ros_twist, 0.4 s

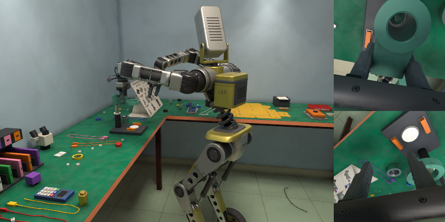R 400 111 239, 34 3 -94, -9 100 0, 55. L 553 218 203, 0 0 -100, 50 -87 0, 44. Base. Camera -670 1166 540, 65 -72 -26, -74 -67 -1

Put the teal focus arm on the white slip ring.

right_twist: {linear: {x: 0.000, y: 0.000, z: 0.000}, angular: {x: 0.00, y: 0.00, z: 0.00}}
right_gripper: {position: 0.055}
left_twist: {linear: {x: 0.000, y: 0.001, z: -0.025}, angular: {x: 0.00, y: 0.00, z: 0.00}}
left_gripper: {position: 0.034}
cmd_vel: {linear: {x: 0.000, y: 0.000}, angular: {z: 0.000}}
